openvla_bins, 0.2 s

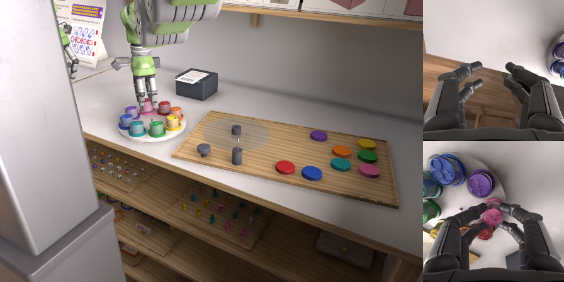R -209 -131 1033, -1 86 51, -36 -48 80, 19, tips 19 -17 146, 18 17 146, -18 17 145, -18 -17 146. L -465 -201 988, -1 86 51, 96 16 -25, 40, tips 18 28 147, 18 -28 147, -18 -28 146, -18 28 147. Base. Camera 1277, 1 -86 -52

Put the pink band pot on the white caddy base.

128 133 131 128 128 128 7 128 128 128 128 128 128 128 128 128 128 128 128 128 128 128 128 128 128 81 128 128 128 128 128 128 128 128 128 128 128 128 128 128 128
